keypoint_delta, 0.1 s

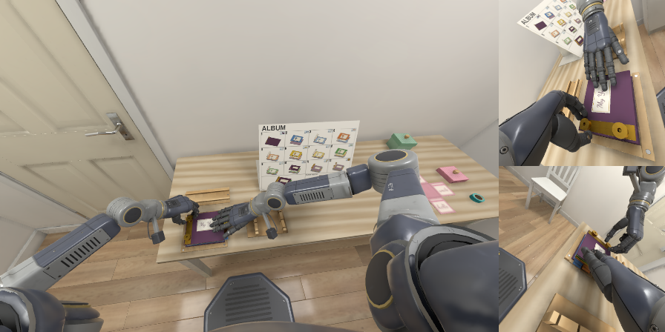R -38 662 231, -5 100 1, -99 -5 -12, 30, tips 56 104 75, 27 143 97, 5 154 101, -18 145 97, -40 123 85. L -234 625 253, -1 100 0, -74 0 -67, 27, tips 15 -25 124, 24 -67 125, 7 -68 125, -10 -40 66, -22 -39 60. Base. Camera 675, 0 77 64, 100 0 0

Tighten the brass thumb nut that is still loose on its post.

R498507501498498497528504501t500500500i500500500m500484515r500500500l500500500 L500500500503501505494501496t500495500i500504500m500504500r500500499l500500500 B500500500
